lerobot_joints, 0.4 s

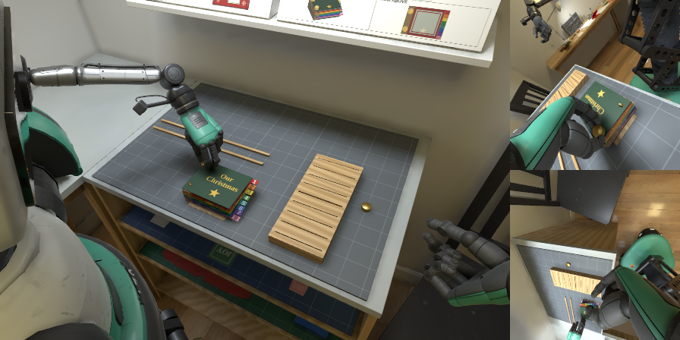R joints 60 66 -52 105 -69 67 -52, 500 -152 237, 18 97 -13, 1 -13 -99, 6, tips 15 32 124, 15 63 126, 7 44 74, -10 40 66, -21 39 60. L joints 43 87 -56 100 123 -66 -86, 379 362 72, 0 0 -100, -8 100 0, 17, tips 16 -31 124, 23 -63 125, 6 -63 126, -10 -41 60, -21 -40 54. Torso joints 283. Base. Camera 142 -237 667, 38 59 -71, 81 -59 -6
{"right_j1.pos": 60.4, "right_j2.pos": 66.0, "right_j3.pos": -51.9, "right_j4.pos": 104.6, "right_j5.pos": -68.5, "right_j6.pos": 66.8, "right_j7.pos": -51.6, "right_grip.pos": 6, "right_thumb_x.pos": 15.0, "right_thumb_y.pos": 32.0, "right_thumb_z.pos": 123.9, "right_index_x.pos": 15.2, "right_index_y.pos": 62.6, "right_index_z.pos": 125.6, "right_middle_x.pos": 6.6, "right_middle_y.pos": 43.8, "right_middle_z.pos": 74.1, "right_ring_x.pos": -9.7, "right_ring_y.pos": 40.2, "right_ring_z.pos": 65.8, "right_little_x.pos": -21.1, "right_little_y.pos": 38.8, "right_little_z.pos": 59.9, "left_j1.pos": 43.4, "left_j2.pos": 86.9, "left_j3.pos": -55.8, "left_j4.pos": 100.1, "left_j5.pos": 123.2, "left_j6.pos": -66.0, "left_j7.pos": -85.9, "left_grip.pos": 17, "left_thumb_x.pos": 16.3, "left_thumb_y.pos": -31.3, "left_thumb_z.pos": 124.4, "left_index_x.pos": 23.1, "left_index_y.pos": -63.2, "left_index_z.pos": 125.2, "left_middle_x.pos": 6.2, "left_middle_y.pos": -62.5, "left_middle_z.pos": 125.6, "left_ring_x.pos": -10.2, "left_ring_y.pos": -41.5, "left_ring_z.pos": 59.6, "left_little_x.pos": -21.5, "left_little_y.pos": -40.4, "left_little_z.pos": 54.4, "t1.pos": 283.4, "forward.pos": 0.0, "left.pos": 0.0, "turn_left.pos": 0.0}

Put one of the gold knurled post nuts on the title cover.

{"right_j1.pos": 60.5, "right_j2.pos": 66.1, "right_j3.pos": -51.8, "right_j4.pos": 104.7, "right_j5.pos": -68.4, "right_j6.pos": 66.8, "right_j7.pos": -51.5, "right_grip.pos": 7, "right_thumb_x.pos": 15.1, "right_thumb_y.pos": 32.4, "right_thumb_z.pos": 124.0, "right_index_x.pos": 15.2, "right_index_y.pos": 62.1, "right_index_z.pos": 125.4, "right_middle_x.pos": 6.6, "right_middle_y.pos": 43.9, "right_middle_z.pos": 74.2, "right_ring_x.pos": -9.7, "right_ring_y.pos": 40.2, "right_ring_z.pos": 65.4, "right_little_x.pos": -20.8, "right_little_y.pos": 38.7, "right_little_z.pos": 59.9, "left_j1.pos": 57.4, "left_j2.pos": 68.4, "left_j3.pos": -61.3, "left_j4.pos": 87.0, "left_j5.pos": 109.2, "left_j6.pos": -102.4, "left_j7.pos": -120.1, "left_grip.pos": 2, "left_thumb_x.pos": 15.2, "left_thumb_y.pos": -34.3, "left_thumb_z.pos": 123.7, "left_index_x.pos": 23.1, "left_index_y.pos": -61.1, "left_index_z.pos": 125.2, "left_middle_x.pos": 6.2, "left_middle_y.pos": -61.3, "left_middle_z.pos": 125.5, "left_ring_x.pos": -10.2, "left_ring_y.pos": -42.0, "left_ring_z.pos": 59.4, "left_little_x.pos": -20.8, "left_little_y.pos": -40.2, "left_little_z.pos": 54.0, "t1.pos": 282.7, "forward.pos": 0.0, "left.pos": -0.1, "turn_left.pos": 0.0}
